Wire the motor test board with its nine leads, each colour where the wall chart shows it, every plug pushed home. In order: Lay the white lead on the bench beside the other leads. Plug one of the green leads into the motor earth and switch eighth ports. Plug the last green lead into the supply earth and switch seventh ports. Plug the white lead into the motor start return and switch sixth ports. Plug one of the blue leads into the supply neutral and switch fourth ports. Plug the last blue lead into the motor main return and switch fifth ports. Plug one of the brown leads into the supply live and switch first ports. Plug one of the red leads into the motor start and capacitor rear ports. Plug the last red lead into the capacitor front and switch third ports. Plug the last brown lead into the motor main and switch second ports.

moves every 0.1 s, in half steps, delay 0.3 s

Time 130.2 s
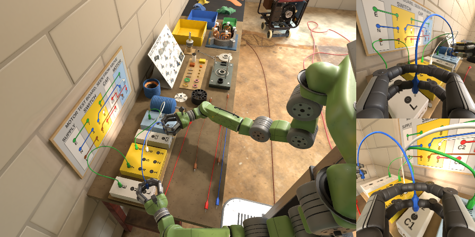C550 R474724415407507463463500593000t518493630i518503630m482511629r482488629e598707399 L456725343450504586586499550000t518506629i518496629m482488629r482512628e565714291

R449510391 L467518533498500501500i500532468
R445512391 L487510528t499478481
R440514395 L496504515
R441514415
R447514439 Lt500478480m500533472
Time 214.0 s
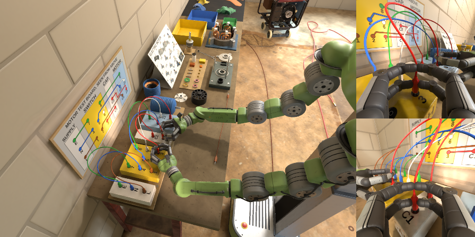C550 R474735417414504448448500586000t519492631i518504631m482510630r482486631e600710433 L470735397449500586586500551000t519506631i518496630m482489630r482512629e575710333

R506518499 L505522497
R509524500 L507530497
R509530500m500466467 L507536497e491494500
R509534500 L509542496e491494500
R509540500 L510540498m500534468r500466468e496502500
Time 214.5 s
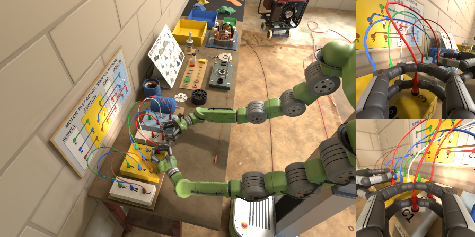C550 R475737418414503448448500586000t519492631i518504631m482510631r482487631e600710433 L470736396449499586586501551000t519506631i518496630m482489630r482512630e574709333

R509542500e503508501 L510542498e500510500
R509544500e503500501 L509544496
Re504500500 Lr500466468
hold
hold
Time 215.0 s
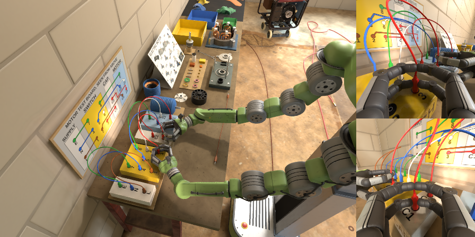C550 R475737418414502448448499586000t519492631i518504631m482510631r482487631e598709434 L470737396449498586586502552000t519506631i518496630m482488630r482512630e571708333

hold
R507530501t499522481i500468467m500468471r500533470 L506530499t500478480i500532469m500532472r500468472
R504516500t499510490i500483484m500481485r500521484 L504516500t500490490i500517485m500519486r500481486
R503508501t500495498i500506496m500500497r500502496 L504508500t500506498i500495497m500501497r500499497
R503502501t500490500i500515499m500508500r500495499 L503502501t500512500i500486500m500493500r500507500
R504498500t500489502i500516501m500510501r500494500 L504500500t500512501i500484502m500492501r500508501
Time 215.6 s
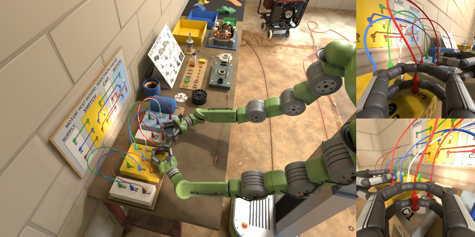C550 R475737418414503448448499586000t518492631i518503631m482510631r482487631e599709433 L470737396448499586586501552000t519506631i518496630m482488630r482512630e573708333

R506490504t500493502i500511502r500494501 L505492497m500493501
R520490510t500498501i500504501m500503501r500497501 L513492490t500502501i500496501m500497501r500503501
R537488522503500501500t500501500r500499500 L522492481t500499500m500500501
R559486541505498497500m500499500r500501500 L536486472496502500500i500501500m500501500r500499500
R577484557508494494500i500499500 L550486470490504498500e551522485
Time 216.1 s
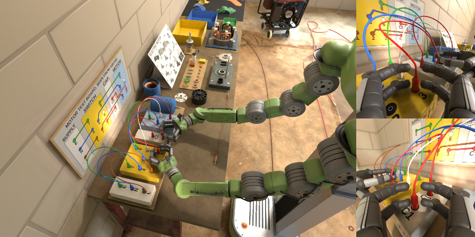C550 R475737418415505448448501586022t518480631i518519630m482519631r482481630e602710433 L470737396449501586586500551023t519520630i518481631m482481630r482519631e575709332

R585484569515490489500e554510517 L560486477481508498500e555518485
R582486572522488485500 L564488486472512497500
R577492570525486482500 L563490497467514496500
R571494568527486478500 L562492504464514495500
R569496567529486478500 L561496509464514493500
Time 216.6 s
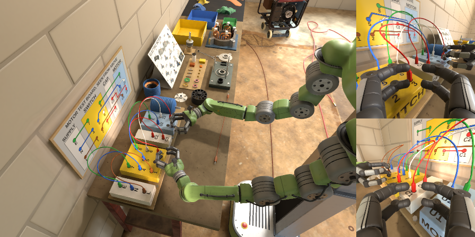C550 R494734432418515445444496583021t518482631i518518631m482518631r482482630e617713436 L482734389452511587588505548021t519518630i518481631m482481631r482518631e589713329

R569496567530484479500 L561498513464516493500
R571500571530484479500 L562500515464516493500
R571502573531484477500 L565502516462516494500
R575504575533482476500 L568506519460518494500
R577506579533482476500 L571510520459518493500
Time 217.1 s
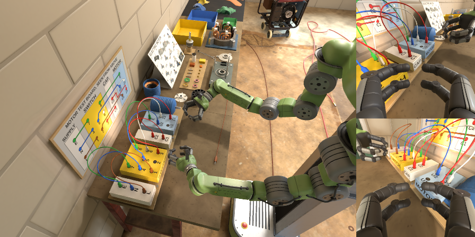C550 R514734451430544444433487573021t518482631i518518631m482518631r482482630e621709442 L499734391464542583593513533021t519518630i518482631m482481631r482518631e599710329

R580510582534482473500 L574516521458518491500
R583514583536482472500 L574518521456518492500
R585518584537480472500 L575522518455518492500
R588520585537480472500 L574524516455518492500
R587524583537482474500 L573528515456518492500
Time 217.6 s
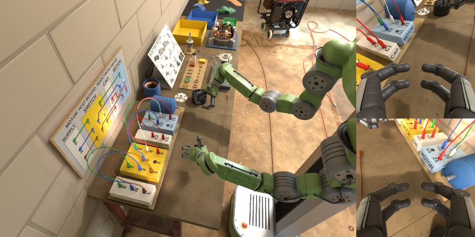C550 R535737472452574453420484557021t518482631i518518631m482518631r482482630e620702449 L519738395479573565598516512021t519518630i518482631m482481631r482518631e604706332

R586526581537482474500 L574532512456518492500
R589530578537480472500 L571534506456518492500
R589534573536482472500 L570534503456518492500
R586536561533484476500 L564534499462516494500
R579534547530484479500 L556530496466514494500
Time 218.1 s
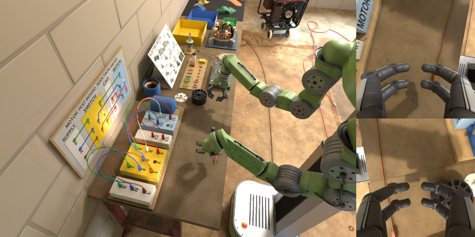C550 R560744496479595476408489538021t518482631i518518631m482518631r482482630e622701453 L539746398493595531599511490021t519518630i518482631m482481631r482518631e607702338

R557526527521488484500 L540522495476510496500
R533516509513494490500 L522512494488504497500
R515506500 L509506496495502498500
hold
hold
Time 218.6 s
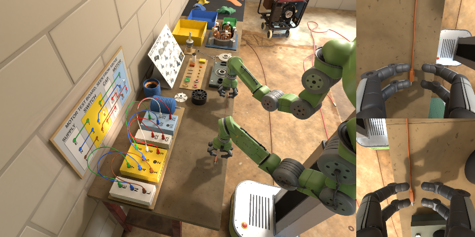C550 R580753509499600498403499525021t518482631i518518631m482518631r482482630e626708450 L553754397499600501597501476021t519518630i518482631m482481631r482518631e608700342

hold
hold
hold
L503498496
hold
hold
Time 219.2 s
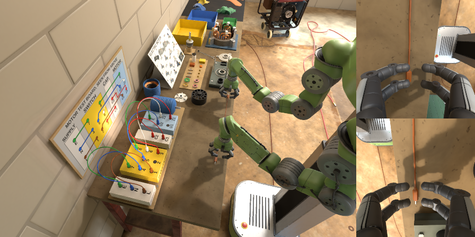C550 R581754509500600500403500524021t518482631i518518631m482518631r482482630e627708449 L554755397500600500597500476021t519518630i518482631m482481631r482518631e608700342

L501500497
hold
R501500497
R502504499502500499500 L496500500500498500500
R504508500 L489502501
R504516500 L483510501500498500500
R502526499 L481522502500496500500
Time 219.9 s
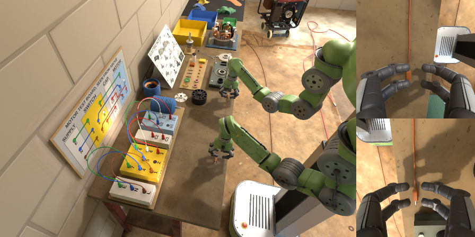C550 R581754509500600500403500524021t518482631i518518631m482518631r482482630e627709449 L553755397500600500597500476021t519518630i518482631m482481631r482518631e607700342

R502530499 L486530502
R502528499 L494532501500498500500
R501520497 L499524498
R503512496 L501514497
L503506496
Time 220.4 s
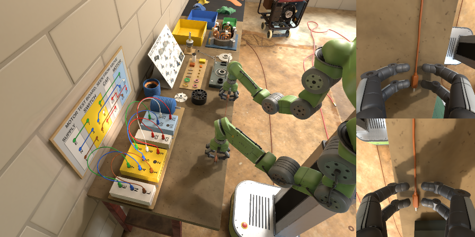C550 R582761510501600500403501524021t518482631i518518631m482518631r482482630e627711449 L549761398500600499598500479021t519518630i518482631m482481631r482518631e604702344

R503506496500500500500
Rr500499500
Rt500502500i500498500m500498500r500502500 Lt500498500i500502500m500503500r500498500
Rt500504500i500496500m500495500r500505500 Lt500496500i500505500m500505500r500495500
hold
R503504496t500503501i500496501m500496501r500504501 Lt500497500i500504500m500505500r500495500
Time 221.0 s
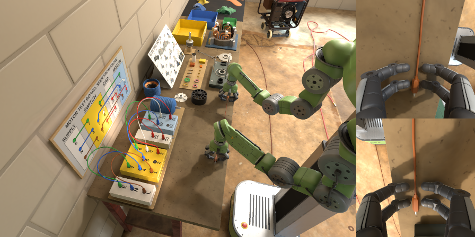C550 R582762510500600501403500524018t518483630i518517630m482517630r482483630e627712449 L549763398500600500598500479019t519517630i518483630m482483630r482517630e604703344

Rt500503501i500496501m500500501r500499501 Lt500497500i500504500m500500501r500500501
Ri500496500 Li500504500m500499500r500501500
Rt500503500i500495500r500499500 Lt500497500i500504500
Rt500503500i500495500 Lt500497500i500504500
Rt500503500i500496500 Lt500497501i500504501
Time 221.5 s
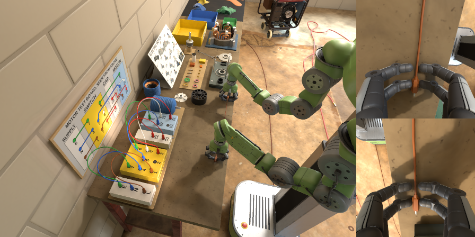C550 R582762510500600501403500524008t518488630i518512630m482514631r482485630e627712448 L549763398500600500598500479008t519512630i518489630m482486630r482514630e604703344

Rt500503500i500496500 Lt500497501i500504501
Rt500503500i500495500 Lt500497500i500505500
Rt500503500 Lt500496500i500505500
Rt500504500i500495500 Li500506499
Rt500504497i500492495m500492496r500508496 Lt500496497i500508495m500507497r500493497
Rt500514489i500478483m500477485r500523485 Lt500486489i500522483m500522486r500478486
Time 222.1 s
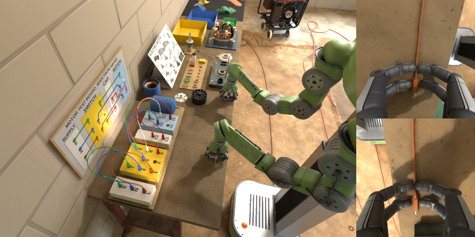C550 R582762510500600501403500524000t518491631i518507631m482514631r482485630e627712449 L549762398500600500598500479000t519509631i518493631m482485630r482515630e604703344

Rt500522481i500468469m500468472r500532473 Lt500478481i500532469m500532474r500468474
Rt500523480i500467467m500467470r500533471 Lt499480484i500530473m500529478r500471478
Rt500521483i500469471m500470476r500531476 Li500527476m500527480r500473480
Ri500471472m500469475r500532475 Lm500528480r500472480
Rt501520483i500470471m500468474r500532474 Li500528475m500528479r500472479
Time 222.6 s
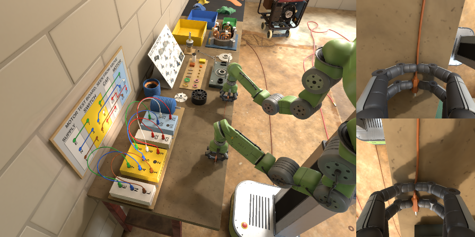C550 R582763510500600501403500524000t518495628i518503628m482511628r482488628e627712448 L549763398500600500598500479000t520506629i518497629m482488628r482512628e604703344

Rt501521482i500470470r500533473 Lt501481484i500528474m500529478r500471478
Rm500467473
Ri500469469 Li500529473m500530477r500470477
Lt500480483i500530472m500530476r500469476
Li500530471m500531475r500469475
R499498498 L499500498t499479482i500531470
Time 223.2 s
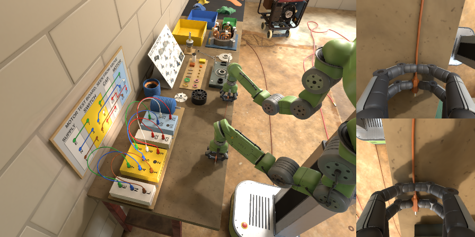C550 R582762510500600501403500524000t518495629i518504629m482511628r482488628e627712448 L549763398500600499598500479000t519506629i518496629m482488628r482512628e604703344

R495492498 L496494497m500532474r500468474
R485480496497500504500m500467472r500534472 L490486498504498500500t500478481i500532468m500532473r500467473
R475466494497502508500i500468468r500534471 L484476499508496503500m500532472r500467472
R472458491492504517500t500522481 L484474499519494507500r500467471
R473458490484504527500 L485476496529492511500m500533471
R478460490477502535500m500466471 L487476495540490510500
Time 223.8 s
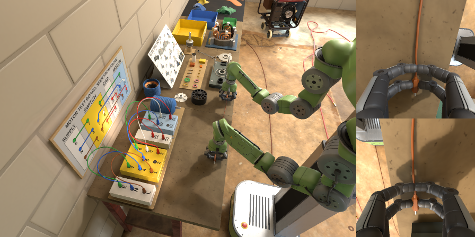C550 R578759509498600499403498525000t518495629i518504629m482511629r482488629e626710449 L547760398499600502598501480000t518505629i518496629m482488629r482512629e604702344

R479460492474498539500e513490523 L487476495545492508500
R469458490471494538500e504486531 L479474492546494503500
R457452487470490534500 L469470490547494500500t500478480
R438444480466488531500 L457460487546490499500
R423440472463488528500 L447456481545486497500
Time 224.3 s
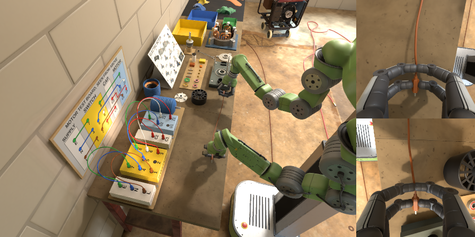C550 R570748507468592479408474528000t518495629i518504629m482511629r482488629e628706455 L542753398492593537599513490000t519505629i518496629m482488629r482512629e611706334

R412438464461492525500 L437452479543482498500t499478481
R406442455459498521500 L433454474539476499500
R404450450458506519500 L430454473534468502500
R407458446457512518500r500534470 L429458471533464504500
R417470444458520515500 L434462471532462507500
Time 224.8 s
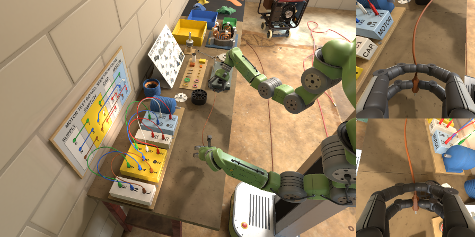C550 R547732498450568447414462532000t518495629i518504629m482511629r482488629e620695466 L526740395485570569599511511000t518505629i518496629m482488629r482512629e609707330

R427480443462528513500 L439466473528460509500
R442490446467532511500 L447472476523460511500
R450496450472532511500 L454478477519464513500
R457502451477532508500 L462484480518466511500
R462504452482532508500 L464486484516468510500
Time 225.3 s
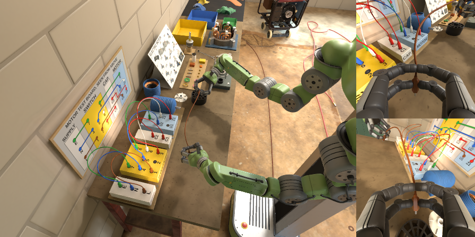C550 R524723484431539439428468561000t518495629i518504629m482511629r482488629e616698462 L507730389455548575588508547000t518506629i518496629m482488629r482512629e610710328

R467504453484530508500 L469490486514470511500
R471504456485530507500 L472490487512472512500
R473506457490528507500 L473492489512474512500
R475506456490526507500 L473492489512474512500
R476504458490526507500 L471496489510476511500
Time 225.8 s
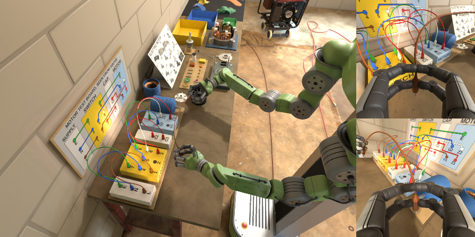C550 R513724472414524456451477584000t518495629i518504629m482511629r482488629e622708446 L496726384431532565570507571000t518506629i518496629m482488629r482512629e615712328

R480504461490526507500 L469498490510476511500
R480504463492526506500 L464502490510476511500
R480502463492524506500 L463504491510478511500
R481502465494522505500 L460506494510480511500
R482502466494522505500 L459512497509480509500
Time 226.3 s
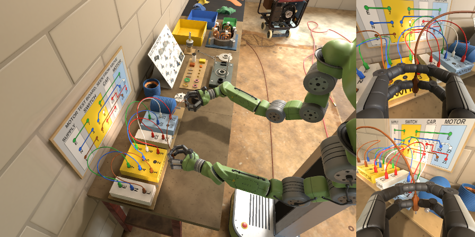C550 R505725462404516477474483595000t518495629i518504629m482511629r482488629e630713434 L486725381415518549551506586000t518506629i518496629m482488629r482512629e614714329

R482502466494524505500 L458512500507480510500
R482502466494524507500 L460512503507482510500
R483502468494522507500 L465510505506484508500
R482504471495520504500 L471510505505486506500
R482502471495520504500 L477508502504488505500
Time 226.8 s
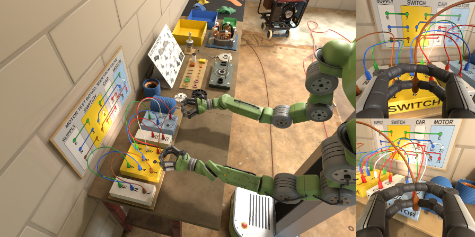C550 R499726453400510499498488599000t518495629i518504629m482511629r482488629e634714427 L473728381406506533533502594000t518506629i518496629m482488629r482512629e604710333

R482502471496520506500 L478508501504490503500
R480502472496520506500e489492496 L483506501502494504500e473488513
R479502474496520506500 L489504501501496502500i500533467e480492509
R477510475495524503500 L494500501
R476508476497524504500 L496500502
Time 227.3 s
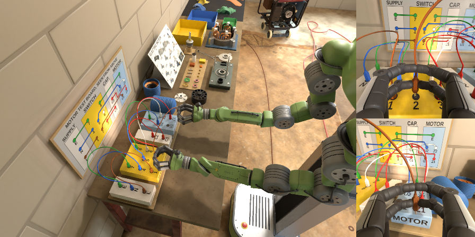C550 R494726446401505515514492599000t518495629i518504629m482511629r482488629e631711425 L466730381403501525525501597000t518506629i518496629m482488629r482512629e595703338

R473504480498522505500
R471506480496524506500
R470508488496524506500 L502498499
R470510496498522505500
R475506503497516504500
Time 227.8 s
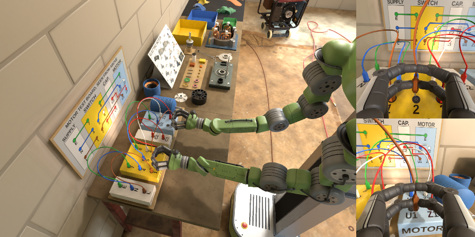C550 R486729441407502536536497593000t518495629i518504629m482511629r482488629e621714421 L465730382403501524524500597000t518506629i518496629m482488629r482512629e593703339

R483502506498510501500 L502498499501500502500
R493500503500506500500
R501500502500502500500
L503496501
hold
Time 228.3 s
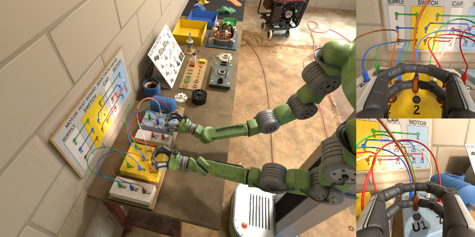C550 R480731442412500548548499588000t518495629i518504629m482511629r482488629e610712418 L465731381403500524524500597000t518506629i518496629m482488629r482512629e593703339

R502498499
hold
hold
L503496501
Ri500467466m500466470
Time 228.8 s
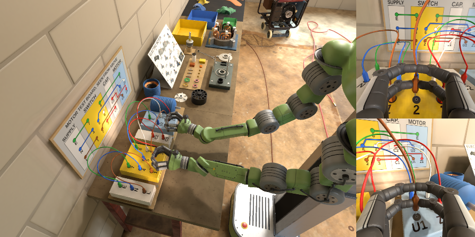C550 R480731442412500548548499588000t518495629i518504629m482511629r482488629e610712418 L465731381403500524524500597000t518506629i518496629m482488629r482512629e593703339

L503498501
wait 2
R503498501 L504498500
R504500503 L505498502
R504504503 L506502504
R504508503 L505508502
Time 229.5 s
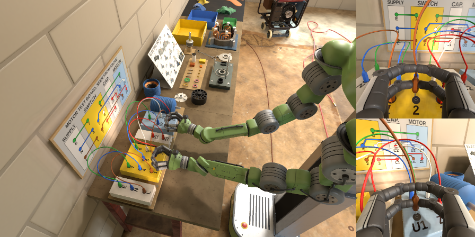C550 R480731442412500548548499588000t518494629i518505630m482511629r482488629e610712418 L465730382403500524524500597000t518505629i518496629m482488629r482512629e593703339

R503510501 L504514500
R502512499 L503514501
R502510499 L503514501
R503510501 L504512498
R503508501 L504510498
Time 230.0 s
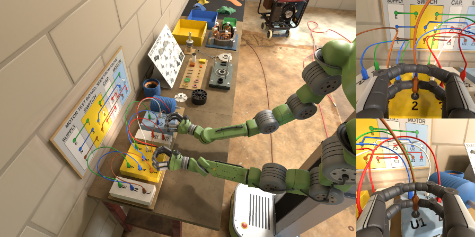C550 R480733442412500548548499588000t518494629i518505630m482511629r482488629e610713419 L466733382403500524524500597000t518506629i518496629m482488629r482512629e593705339

R503508501 L504510498
hold
hold
hold
L504508500
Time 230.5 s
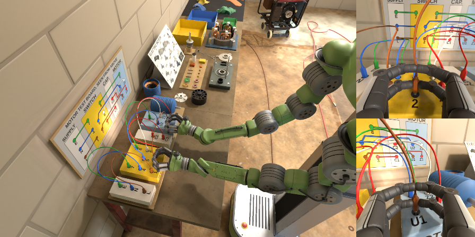C550 R480735442412500548548499588000t518494629i518505630m482511629r482488629e609713419 L466734382403499524524500597000t518506629i518496629m482488629r482512629e592706339

hold
R503504501 L504510500
R503508501 L504514500
R504512500 L506520499
R506518499 L507520497
R507526501499500498500 L508526498
R507532501 L510534498
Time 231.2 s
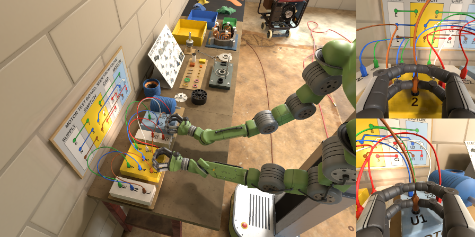C550 R480736442412500548548500588000t518494629i518505630m482511629r482488629e609713419 L466735382403499524524500597000t518506629i518496629m482488629r482512629e592706339

R509536500t500523479 L510540498
R509538500r500535468 L510546498
R509540500m500466469 L510546498r500466469
R509542500i500467466 L510542498m500533469
hold
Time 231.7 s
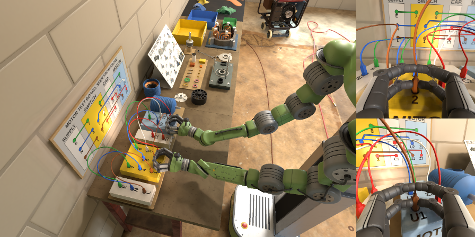C550 R481737442412498548548501588000t518494630i518504630m482511630r482488630e608714419 L466737382403497524524499597000t518506629i518496629m482489630r482512630e591708340

hold
R509540500
R507528501t501521483i500471472m500469473r500532473 L508530498t500481483i500529472m500530473r500469473
R504516500t501508492i500487488m500483488r500518487 L504516500t500493494i500513489m500517488r500483488
R503508501t501493500i500507499m500502499r500500498 L503508501t500508500i500492499m500499498r500501498
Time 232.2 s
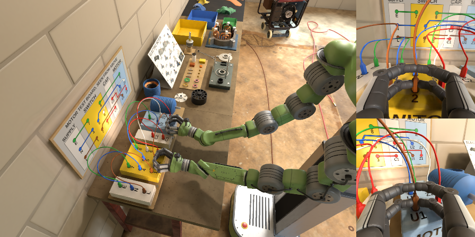C550 R481737442412498548548501588000t517494630i518504630m482511630r482488630e608714418 L466737382403497524524499597000t518506629i518496629m482488630r482512630e591708340

R503502501t501488500i500513500m500508500r500494500 L503502501498500496500t500512502i500485502m500493501r500507501
R503500501t500488501i500514501m500509501r500493500 L502500499t500512502i500484502m500492501r500508501
R504492498t500493501i500510501r500493501 L504492498t500507501i500490502
R515490493t500499501i500503501m500502501r500498501 L518492496t500501500i500497500m500498500r500502500
R528490489 L532492494
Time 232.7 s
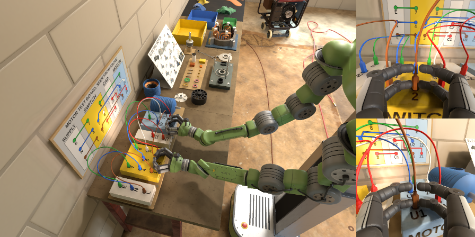C550 R481738442412501548548499588020t519481630i518517630m482518630r482482630e609714419 L466737382403501524524500597021t518519631i518482631m482482631r482518631e592707339

R543490482t500501500r500501500 L547486487i500501500
R553484477 L558482482
R562478476 L564478477
R565472479t500497500i500503500m500503500r500498500 L565472474t500503500i500497500m500497500r500503500
R562466482t500492500i500508500m500508500r500492500 L562466471t500509500i500492500m500492500r500508500
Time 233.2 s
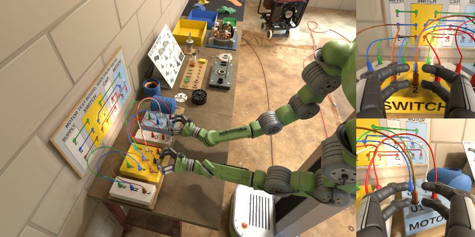C550 R489735438412501548548499588021t519481631i518519631m482519631r482481631e618715418 L475735379403501524524500597021t518518631i518481631m482481630r482519630e602706335

R560462487t500488501i500511500m500511500r500489500 L559462470t500511500i500489500m500489500r500511500
R553462491r500491500 L551462472
R544466495t500496500 L539464475e548494480
R530474497 L527474483e535502486
R519484498 L515486491e523502492
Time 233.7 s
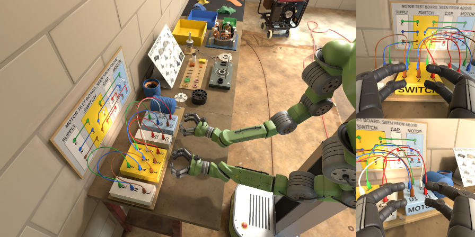C550 R505726433412501548548499588042t519470631i518528631m482528631r482472631e635715419 L491726371403501524524500597042t518529631i518472631m482471631r482528631e619701328

L506492495
R503498501
hold
hold
hold
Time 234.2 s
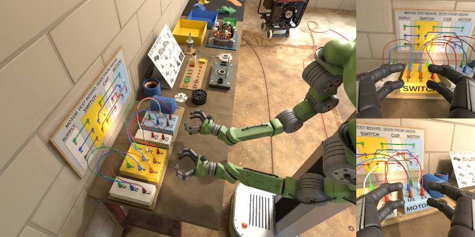C550 R510722433412501548548500588044t519470631i518530631m482530631r482470631e639714420 L495722369403501524524500597044t518530631i518470631m482470631r482530631e625701326

hold
hold
hold
hold
hold
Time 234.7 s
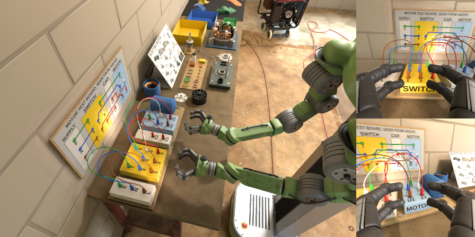C550 R510722433412500548548500588044t519470631i518530631m482530631r482470631e639714420 L495722369403500524524500597044t518530631i518470631m482470631r482530631e625701326

hold
hold
hold
hold
hold
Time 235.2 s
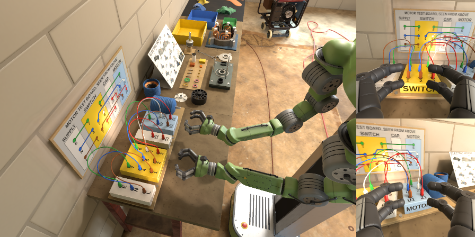C550 R510722433412500548548499588044t519470631i518530631m482530631r482470631e639714420 L495722369403500524524500597044t518530631i518470631m482470631r482530631e625701326

done
